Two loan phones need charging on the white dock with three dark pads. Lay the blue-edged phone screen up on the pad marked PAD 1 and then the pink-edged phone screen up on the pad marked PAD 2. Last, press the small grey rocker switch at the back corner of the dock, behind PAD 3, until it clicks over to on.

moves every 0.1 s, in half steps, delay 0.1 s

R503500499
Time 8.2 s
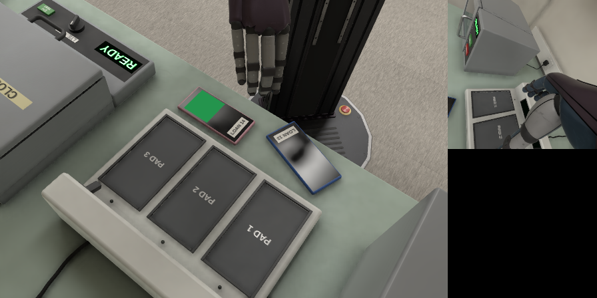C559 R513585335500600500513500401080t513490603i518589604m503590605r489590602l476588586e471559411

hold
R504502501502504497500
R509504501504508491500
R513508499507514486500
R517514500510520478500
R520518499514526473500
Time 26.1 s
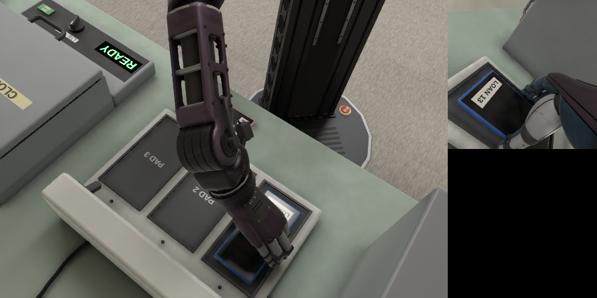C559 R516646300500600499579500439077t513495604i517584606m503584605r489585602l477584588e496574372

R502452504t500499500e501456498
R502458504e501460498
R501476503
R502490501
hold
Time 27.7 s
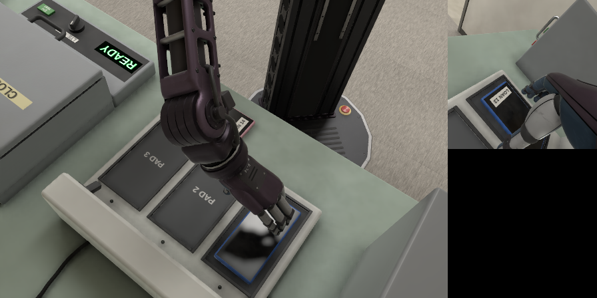C559 R514637310500600499590500457080t513492604i517585606m503587605r489587602l477586587e491564376

R489498548502468501500
R490498551502466501500
R487498551500466500500
R488498553501466498500
R487500554501466498500
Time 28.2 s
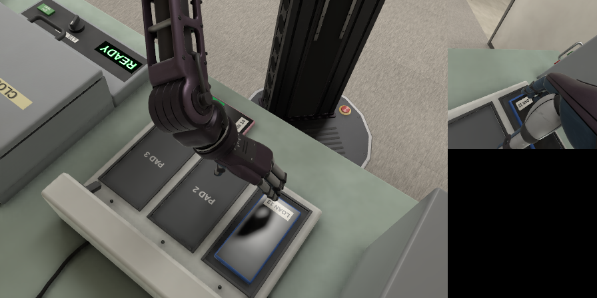C559 R511637321500600499599500484080t513492604i517585606m503587605r489587602l477586587e487563381

R487500554502464501500
R487498554502464501500
R487498554500462500500
R487500554500464500500
R488500553500464500500
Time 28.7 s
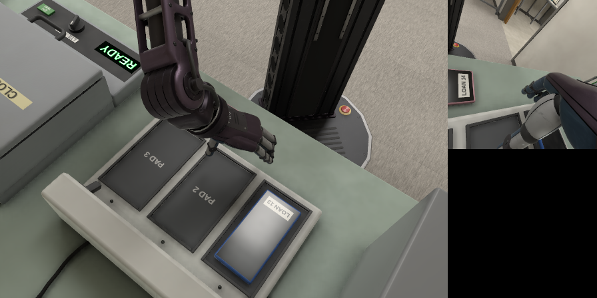C559 R507637334500600499599500515080t513492604i517585606m503587605r489587602l477586587e483562386

R488498553502464501500
R488498553502464501500
R490498551500466500500
R489500548500466500500
R489500548502468501500
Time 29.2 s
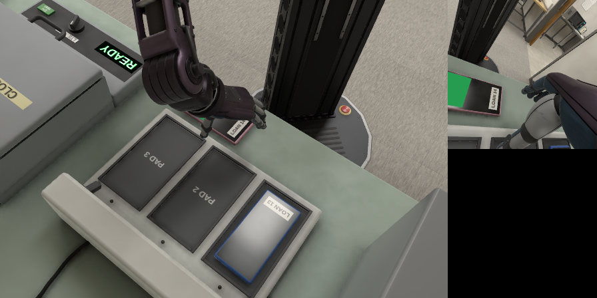C559 R504637347500600499590500544080t513492604i517585606m503587605r489587602l477586587e480560391

R490504547502470501500
R490506544500472500500
R491510542501472498500
R491512538501474498500
R495516533502476501500
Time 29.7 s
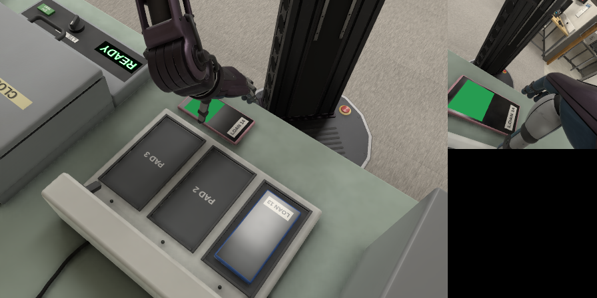C559 R501639359501600500574500567080t513492604i517585606m503587605r489587602l477586587e477560396

R494518530502480501500
R496520527500482500500
R494520523500486500500
R498512513
R501504506500496500500
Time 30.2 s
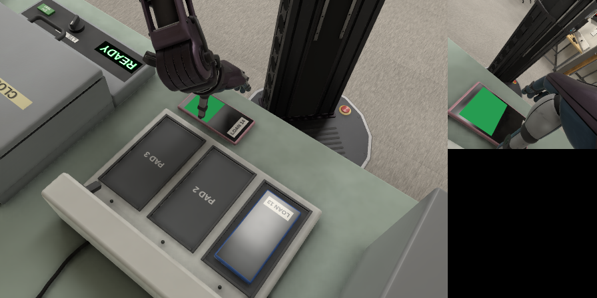C559 R499643365501600500563500578080t513492604i517585606m503587605r489587602l477586587e477561397

hold
hold
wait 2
R501500498
R501502498
hold
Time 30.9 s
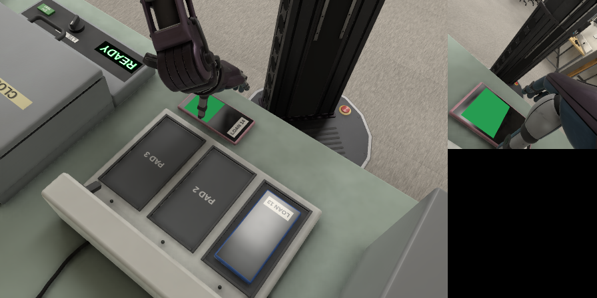C559 R499644365501600500562499579080t513492604i517585606m503587605r489587602l477586587e477561396

hold
hold
R502504501
R502508501
R502514501e505500489
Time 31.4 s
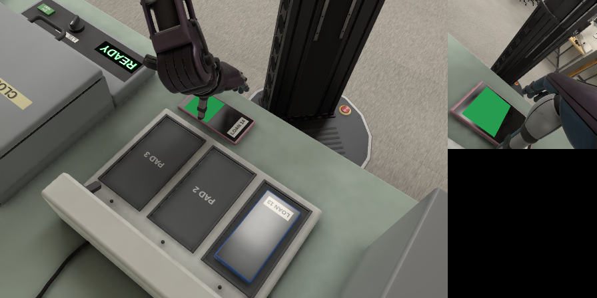C559 R499645365501600500562499579080t513492604i517585606m503587605r489587602l477586587e477561396

R502518501
R502520501
R501522503
R501522503
R501522503
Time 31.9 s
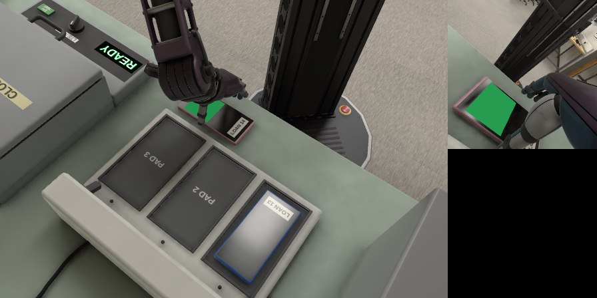C559 R499650366501600500562499579080t513492604i517585606m503587605r489587602l477586587e479563393

R501520503
R502518501
R502516501
R502512501
R502506501
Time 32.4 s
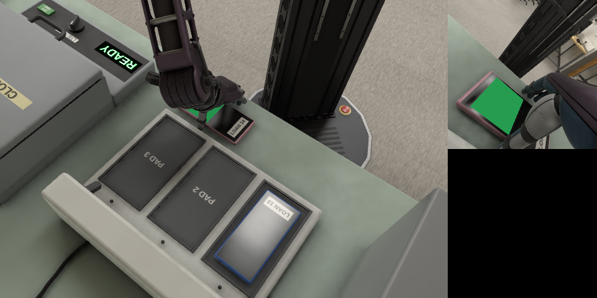C559 R499655366501600500562499579080t513492604i517585606m503587605r489587602l477586587e480565392

R502502501
hold
hold
Rt500507501i500497500m500495500r500495500l500496502
Ri500497500
Rt500506500i500498500m500495500
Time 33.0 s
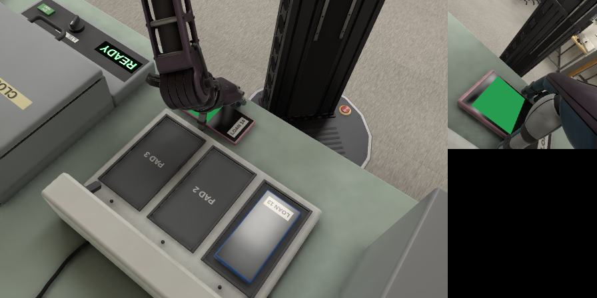C559 R499655366501600500562499579076t513495605i517583606m503585605r489584602l477584588e480565391

Rt500501500i500505499m500495500r500495500l500498501
Rt500498500i500506498m500495500r500495500
Rm500495500l500498501
Rt500506501i500502500m500500499r500499500
Rt500516501i500497501m500498500
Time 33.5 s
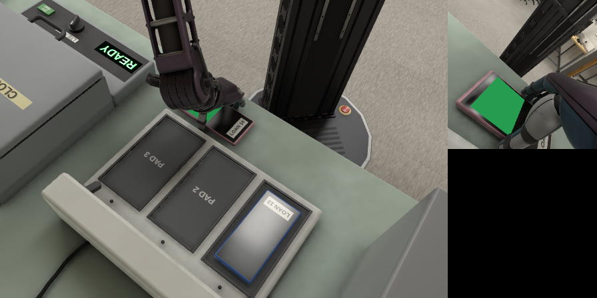C559 R499655366501600500562499579073t513495605i517584606m503578605r489578602l477580590e480565391

Rt500525500i500492502m500496500
Rt500523500i500490502m500492500r500496500
Rm500489500r501493501
hold
Rt499520499
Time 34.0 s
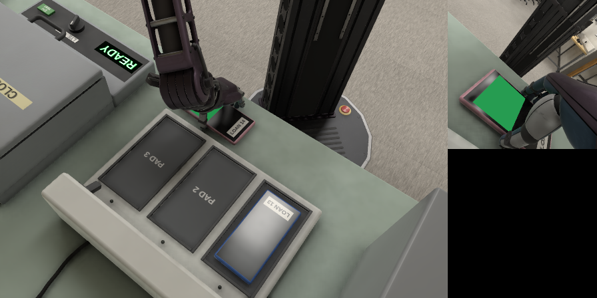C559 R499655366501600500562499579067t514501605i517582607m503580605r489580602l477580590e480565391

Rr500495500
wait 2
R502496501
R502490501
R502484501t497521499i500493501r501494500
R502480501
R502474501
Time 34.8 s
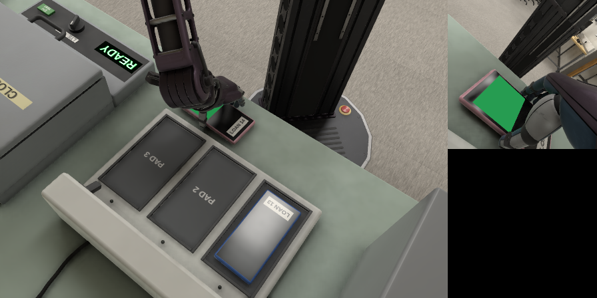C559 R499654366501600500562499579067t514500605i517581607m503580605r489579602l477580590e480565392

R503470499
R503466499t499521500m501490499r500500501
R503464499
R502464501
R502466501t501520499r500499500
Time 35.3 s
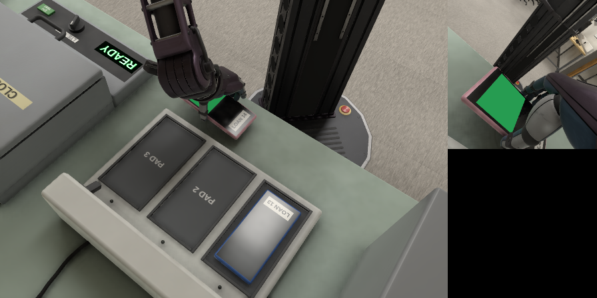C559 R499647366501600500562500579067t512501605i517581606m503581606r490576603l477580590e478562395

R502474501
R502482501
R502490501
Rt501520500m500488499r499500500
hold
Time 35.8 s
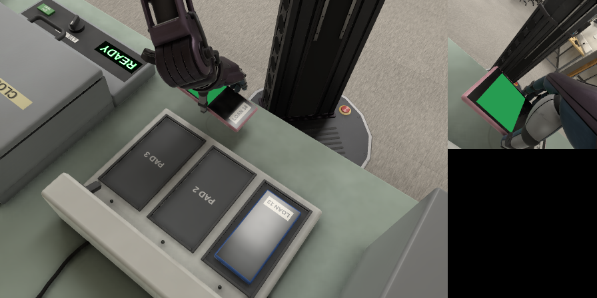C559 R499642366501600500562500579067t512501605i517582606m504581606r490576602l477580590e476559397

hold
R501496496500506500500
R501494488498510499500
R500494486497514498500
R500494483497518498500
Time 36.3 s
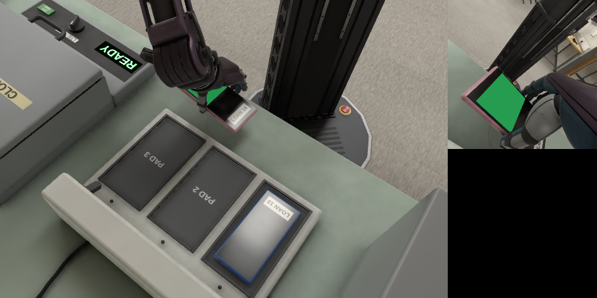C559 R499641364501600499565500576067t513501605i517582606m503581606r489576602l477580590e476559397

R499496480497520498500
R499496477497522498500
R499496477497524498500
R498494474497526498500
R499494473497528498500
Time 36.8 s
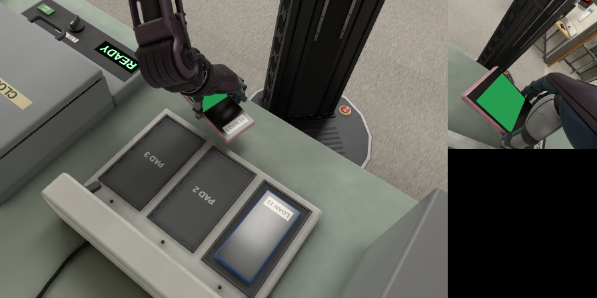C559 R498641359503600496578500563067t513501605i517582606m503581606r489576602l477580590e476560397

R500496471497528498500
R499496470497530498500
R499496470497530498500
R498496467496532499500
R498496467496534499500
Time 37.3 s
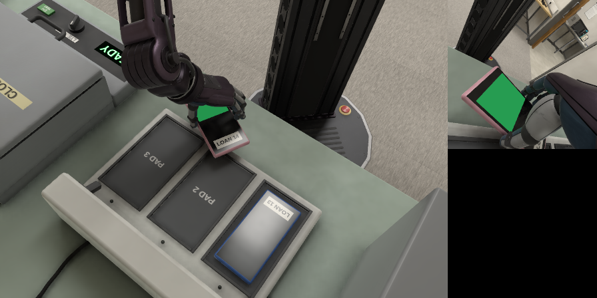C559 R497640351504600493591499541067t513501605i517582606m503581606r489576602l477580590e477560397

R499496466496534499500
R498498464496534499500
R498498464496534499500
R498498464496534499500
R499496466496534499500
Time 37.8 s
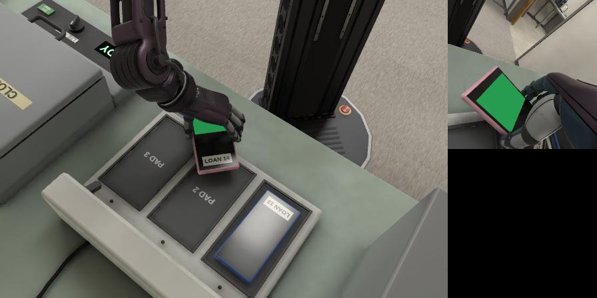C559 R496640343502599490599500516067t513501605i517582606m503581606r489576602l477580590e477561396

R499498466494534501500
R499498466494534501500
R499498466494534501500
R501498467496532499500
R501500470496532499500
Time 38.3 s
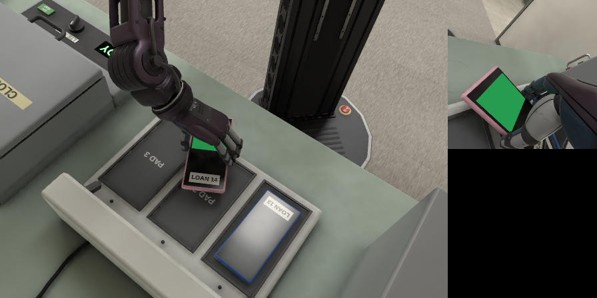C559 R495640334498599486599500486067t513501605i517582606m503581606r489576602l477580590e477561396

R501500470497530501500e504496491
R500498471499530502500
R499498470499528502500
R499500473499526502500
R500500476500526500500
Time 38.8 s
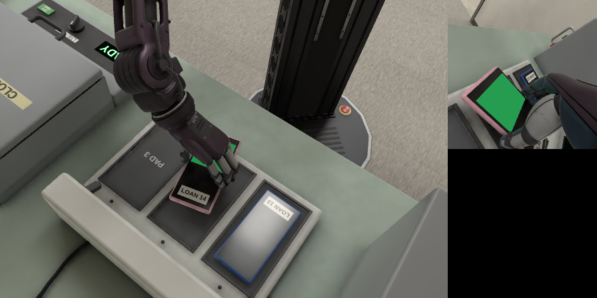C559 R494641326494599485591500459067t513501605i517582606m503581606r489576602l477580590e478561394

R501498477500524500500
R500498478500520500500
R499498480497518501500
R498500484499516502500
R501500488500514500500
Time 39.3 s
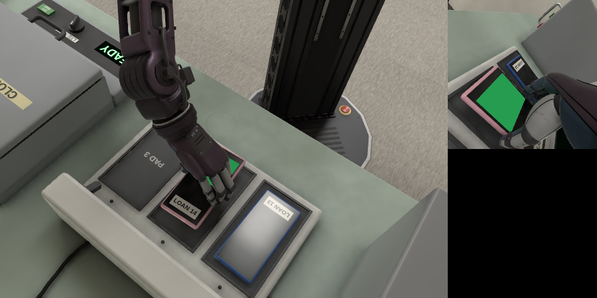C559 R494641320491599487582500443067t513501605i517582606m503581606r489576602l477580590e480561392

R503498492
hold
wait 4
R502498504
hold
hold
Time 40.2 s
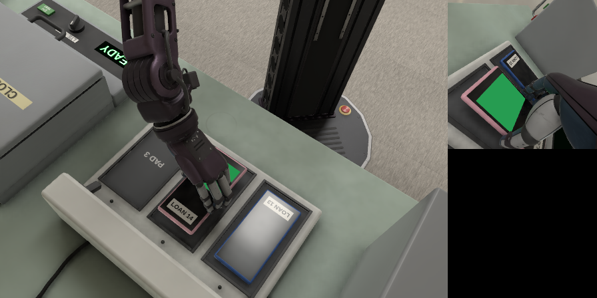C559 R494641319491599487579500439067t513501605i517582606m503581606r489576602l477580590e480561391

hold
R502502501
R502506501
R503510499
R503512499
R502514501
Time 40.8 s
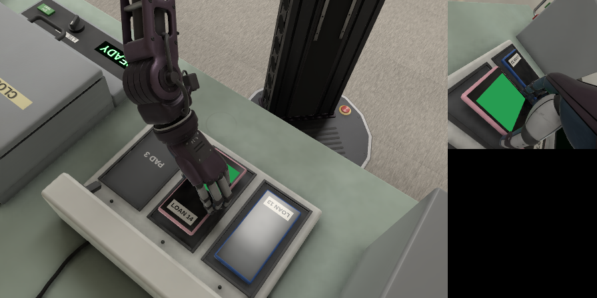C559 R494643318491599487579500439067t513501605i517582606m503581606r489576602l477580590e480562390

R502514504
R503512502
R503510502
R502506501
R501504503
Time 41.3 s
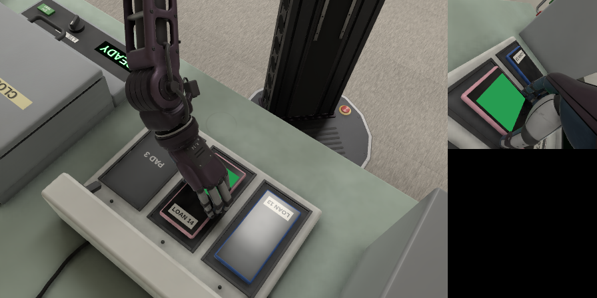C559 R494647318491599487579500439067t513501605i517582606m503581606r489576602l477580590e481565389

hold
hold
Rt499520500i500491502r501501500
hold
hold
